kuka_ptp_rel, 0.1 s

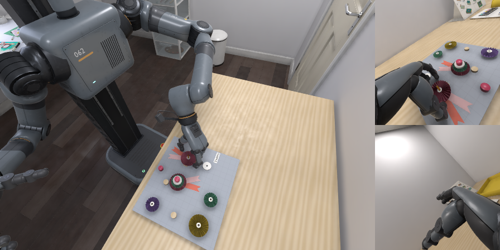R joints -29 15 48 131 -82 37 -155, 399 -416 286, 81 59 -3, 57 -77 27, 96, tips 17 -13 122, 29 106 124, 6 107 125, -18 107 121. L joints 65 38 -64 94 -126 59 -119, 538 -86 23, -11 -25 -96, -96 26 5, 40, tips 17 -7 117, 27 -85 118, 6 -44 74, -13 -40 66. Torso joints 581. Camera 706 -311 602, -35 48 -81, 85 53 -5

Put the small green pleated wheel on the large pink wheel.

L: PTP_REL {A1 0.43, A2 0.32, A3 0.34, A4 0.34, A5 0.58, A6 0.50, A7 -0.09}
L: GRIP(40.6)
